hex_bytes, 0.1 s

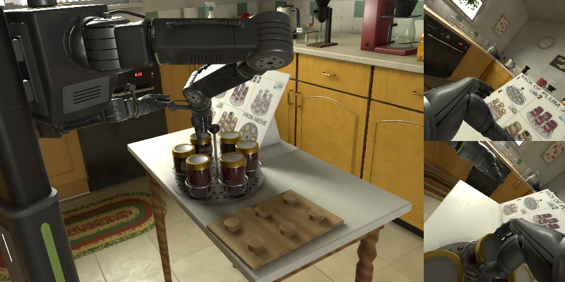R -68 422 1043, 2 100 -1, -6 1 100, 60, tips 13 6 105, 17 77 105, 3 78 105, -10 74 102, -23 73 92. L -174 357 1225, 97 17 20, 21 -1 -98, 81, tips 13 10 103, 18 -89 104, 3 -89 105, -10 -90 102, -23 -87 86. Base. Camera 532, -3 39 92, 100 7 0

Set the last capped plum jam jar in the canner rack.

803800812800800800740800800800800800800800800800800800800800800800800800800800800800000800800800800800800800800800800800800800800800800800800
